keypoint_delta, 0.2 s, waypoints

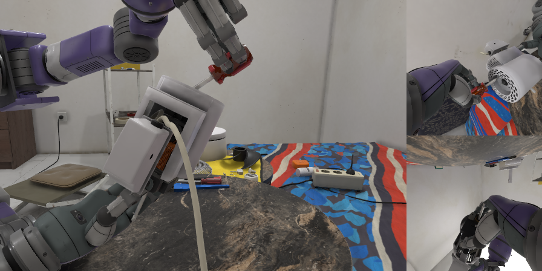R -60 135 342, 72 -69 2, 22 26 94, 75, tips 23 4 124, 21 95 125, 4 94 125, -13 93 122. L 30 -15 354, 56 81 17, -2 -19 98, 19, tips 16 -30 124, 24 -64 125, 6 -63 124, -10 -43 55. Camera 375, 0 23 97, 100 -2 0

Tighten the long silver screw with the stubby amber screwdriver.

R500498500504503515497495487t496558482i500462497m500480498r501491500 L478506497523477503529472533t501485495i499509498m500505498r500500500
